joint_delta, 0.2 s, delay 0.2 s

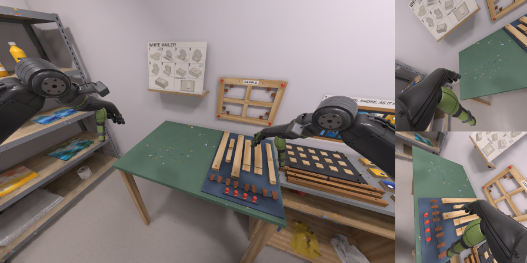R joints 80 60 -57 111 82 -80 19, 480 -230 264, -1 0 -100, 87 50 -1, 96, tips 15 -12 123, 21 106 124, 4 106 125, -13 107 122, -28 104 102. L joints 94 64 -62 102 76 -91 35, 502 328 338, 1 0 -100, -100 0 -1, 96, tips 15 12 123, 21 -106 124, 4 -106 125, -13 -107 122, -28 -104 102. Torso joints 399. Base. Camera 111 2 589, 84 4 -54, 5 -100 0

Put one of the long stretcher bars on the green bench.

R500499500500500499500500t500500500i500500500m500500500r500500500l500500500 L500500500500501500499500 B589577521
